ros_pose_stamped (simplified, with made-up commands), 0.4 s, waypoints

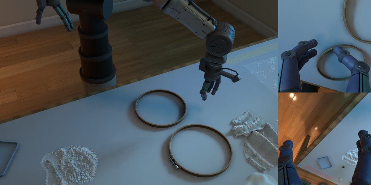R 274 34 222, 0 0 -100, 0 100 0, 83, tips 0 -50 96, 8 49 97, -8 49 97. L 261 472 86, 0 0 -100, 93 -37 0, 22, tips 0 18 96, 8 -15 97, -8 -15 97. Camera 880 485 625, -70 -24 -67, -33 95 0
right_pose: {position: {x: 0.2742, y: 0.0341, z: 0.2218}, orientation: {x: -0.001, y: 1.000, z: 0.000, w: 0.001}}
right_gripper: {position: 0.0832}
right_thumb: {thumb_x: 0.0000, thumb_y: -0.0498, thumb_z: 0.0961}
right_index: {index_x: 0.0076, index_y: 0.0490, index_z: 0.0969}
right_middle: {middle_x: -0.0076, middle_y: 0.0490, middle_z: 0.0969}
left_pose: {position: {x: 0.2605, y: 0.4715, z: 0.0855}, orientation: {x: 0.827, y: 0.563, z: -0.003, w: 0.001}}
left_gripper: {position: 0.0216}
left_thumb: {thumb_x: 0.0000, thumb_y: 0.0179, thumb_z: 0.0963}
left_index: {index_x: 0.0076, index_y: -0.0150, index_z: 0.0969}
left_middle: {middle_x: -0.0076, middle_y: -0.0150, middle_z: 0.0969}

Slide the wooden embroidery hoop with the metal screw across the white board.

right_pose: {position: {x: 0.2740, y: 0.0341, z: 0.2217}, orientation: {x: -0.001, y: 1.000, z: 0.000, w: 0.001}}
left_pose: {position: {x: 0.3056, y: 0.4777, z: 0.0397}, orientation: {x: 0.707, y: 0.707, z: -0.001, w: -0.001}}
left_gripper: {position: 0.0214}
left_thumb: {thumb_x: 0.0000, thumb_y: 0.0163, thumb_z: 0.0965}
left_index: {index_x: 0.0076, index_y: -0.0157, index_z: 0.0961}
left_middle: {middle_x: -0.0076, middle_y: -0.0157, middle_z: 0.0961}
